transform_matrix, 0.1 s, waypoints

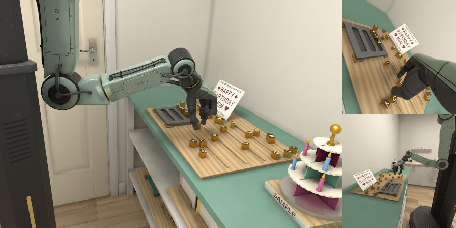R 443 -175 84, 5 -12 -99, 99 11 3, 17, tips 20 30 149, 20 82 150, 8 52 89, -13 49 80. Base. Camera -246 -674 452, 68 63 -38, 70 -71 6
matrix: -0.109 0.993 0.048 0.443 0.986 0.114 -0.123 -0.175 -0.128 0.034 -0.991 0.084; gripper: 0.017; thumb: 0.020 0.030 0.149; index: 0.020 0.082 0.150; middle: 0.008 0.052 0.089; ring: -0.013 0.049 0.080
base: 0.000 0.000 0.000

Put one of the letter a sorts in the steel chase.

matrix: -0.498 0.853 0.155 0.414 0.831 0.521 -0.198 -0.208 -0.250 0.030 -0.968 0.082; index: 0.020 0.081 0.150
